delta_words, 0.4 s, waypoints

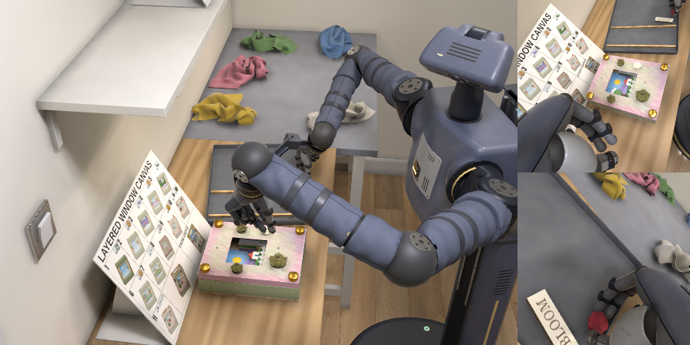R 125 1133 1575, 0 100 0, -24 0 97, 21, tips 15 29 124, 24 64 125, 6 65 126, -10 41 59, -21 40 53. L 3 820 951, 38 92 -9, 56 -30 -77, 4, tips 15 -37 125, 24 -56 125, 6 -56 125, -10 -40 67, -22 -39 60. Base. Camera 1165, -1 59 81, 100 2 0

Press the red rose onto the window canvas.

R left 14 up 21 near 58 ccw 5 close 15t499506499i499498499m500495498r499501498l500500500 L right 0 close 1t500500500i500500500m500500500r500500500l500500500 B500500500
